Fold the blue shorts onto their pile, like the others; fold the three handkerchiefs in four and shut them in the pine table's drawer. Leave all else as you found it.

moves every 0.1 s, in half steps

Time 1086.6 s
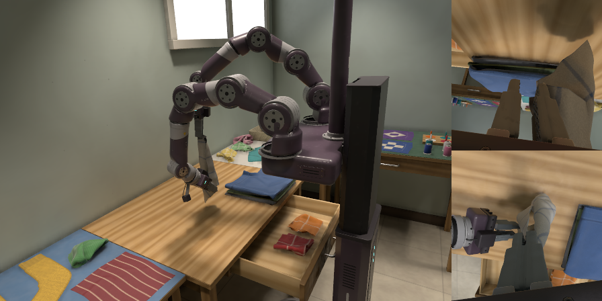C519 R465588553491600501523501597002e531496547 L477643537547568556424499565018e468538495

L501496511
L497496508
hold
L501498502
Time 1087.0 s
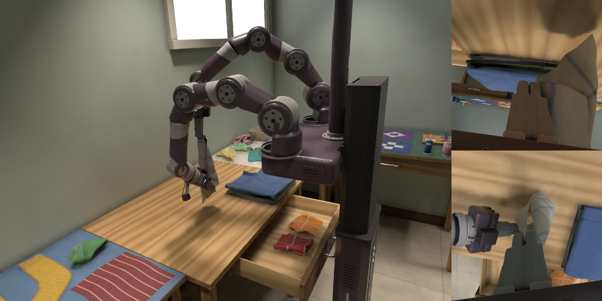C519 R465588553491600501523501597002e531496547 L476643538548567556424499565000e468538496

hold
hold
hold
hold
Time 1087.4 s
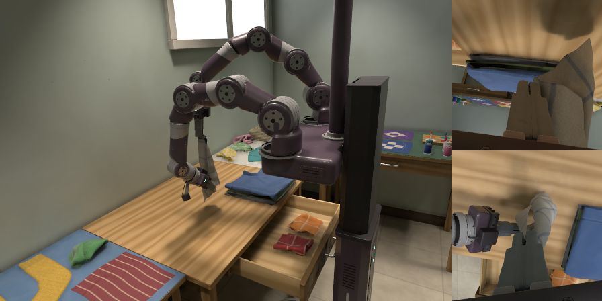C519 R465588553491600501523501597002e531496547 L476643539548567556424499565000e468538496

hold
hold
hold
hold
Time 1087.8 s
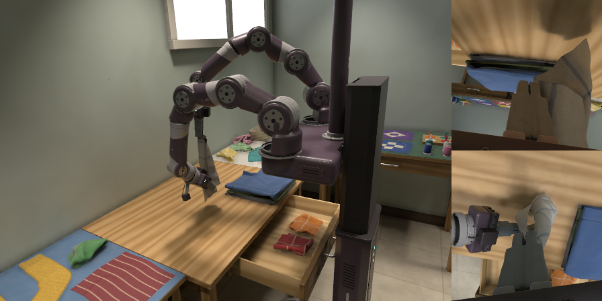C519 R465588553491600501523501597002e531496547 L476643539548567556424499565000e468538496

hold
hold
hold
hold
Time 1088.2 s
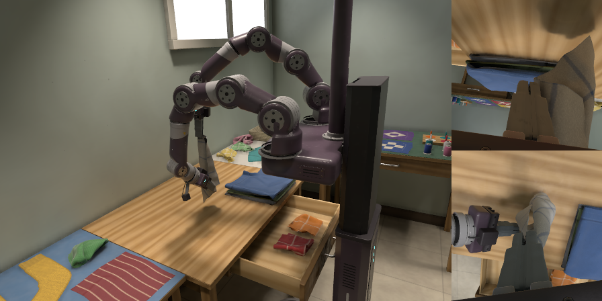C519 R465588553491600501523501597002e531496547 L476643539548567556424499565000e468538496

hold
hold
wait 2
L498496496500500500510
L496492493500500500511
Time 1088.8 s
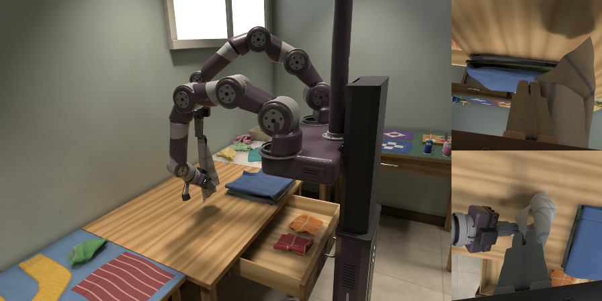C519 R465588553491600501523501597002e531496547 L476642538548567556424499565008e468538496

L495488489
L493484486500500500508
L490482485
L489480487500500500504
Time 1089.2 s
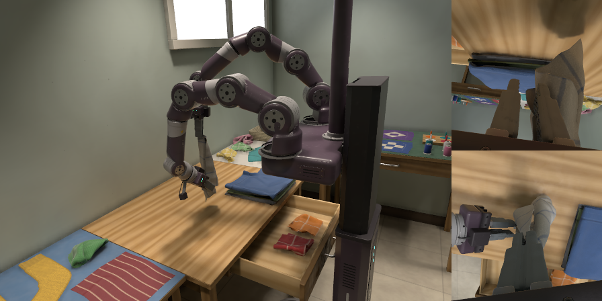C519 R465588553491600501523501597002e531496547 L473640535548567556424499565019e467535493

R503500501 L489476487498498501500
R504502500 L489474487498496501500
R505506502500502500500 L487470488499494503500
R507508501500504500500 L486466489497494504504
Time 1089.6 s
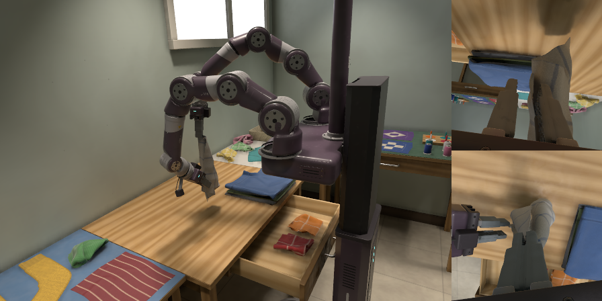C519 R465589554491600501524501597002e531497547 L470634533545568557422499563023e468530490

R508510503500504500500 L484462490496494502500
R508512503498504501500 L486462494496492502500
R508514503498504501500 L487462497496492502500
R508512503500504500500 L492464497498494501500
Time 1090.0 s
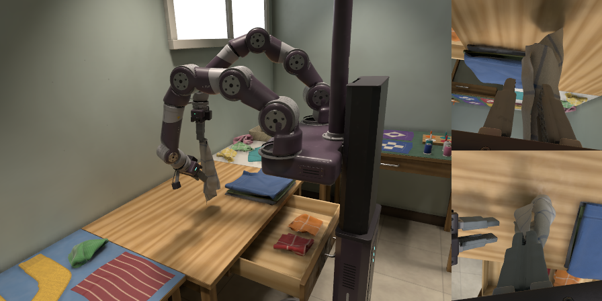C519 R466592554491600500527502596002e531497547 L467626531541571558419499558027e469522488

R506510504 L496466500
R506510504500502500500 L497468504500498500503
R508508503500504500500 L499470507
R508508503500504500500 L503470510
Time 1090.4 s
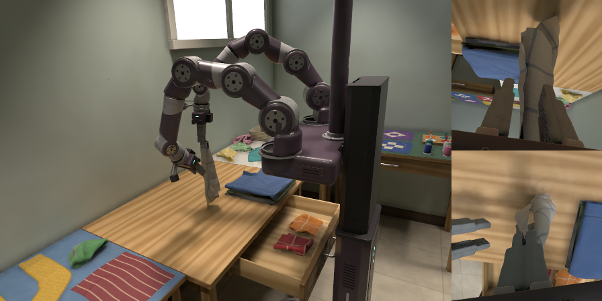C519 R467595554491600501529502596002e530498548 L465620531539571558418499557030e472516487

R507508501501504502500 L506470513
R507506501 L507472514
R505504502500502500500 L507476514
R506504504500504500500 L509480513
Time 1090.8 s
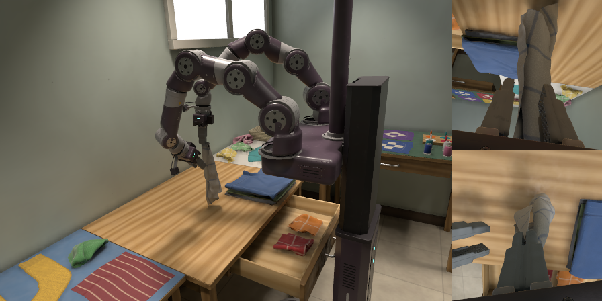C519 R468596555491600501531502595002e530498548 L466614534539571558418499557030e474512488

R505504502 L508484512
R504502500 L506488508
L506494504
hold
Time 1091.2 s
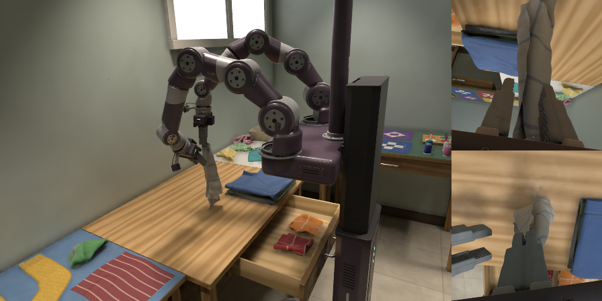C519 R469597555491600501533502594002e530498548 L467612536539571558418499557030e476510489

R503498501
hold
hold
hold
hold
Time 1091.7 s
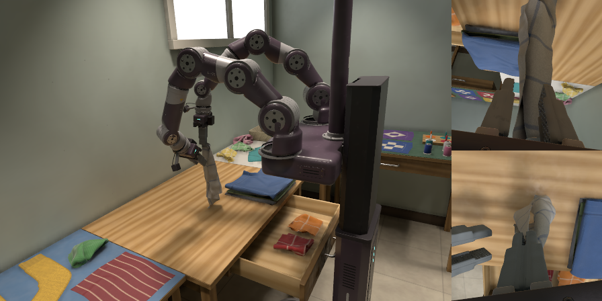C519 R469597555491600501533502595002e530498548 L467612536539571558418499557030e476510489

hold
hold
hold
hold
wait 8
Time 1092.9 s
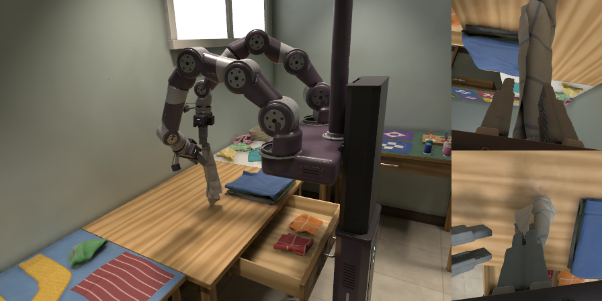C519 R469597555491600501533502595002e530498548 L467612536539571558418499557030e476510489

hold
hold
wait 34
L503496501
L505492502
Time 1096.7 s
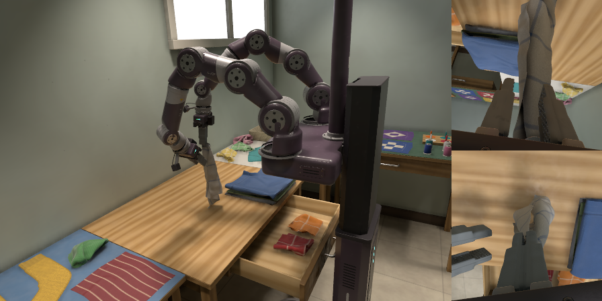C519 R469597555491600501533502595002e530498548 L467611536539571558418499557030e476510489

L510488502
L513484503
L514480506
L517480507
